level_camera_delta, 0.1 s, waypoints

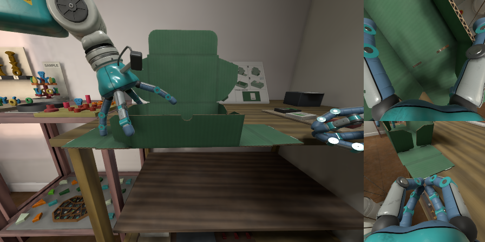R 290 96 236, -85 31 41, 51 68 53, 6, tips 0 -10 122, 10 0 121, 0 10 122, -9 0 121. L -99 85 280, 38 92 7, 16 1 -99, 126, tips 0 91 111, 90 0 112, 0 -91 111, -91 0 111. Base. Head 0 17. Camera 122, 0 30 96, 100 0 0

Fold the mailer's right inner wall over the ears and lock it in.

R499500501500499499502t500497501i501500501m500501501r497500502 L499504500500499499500t500500500i500500500m500501500r501500501 B500500501 E498501
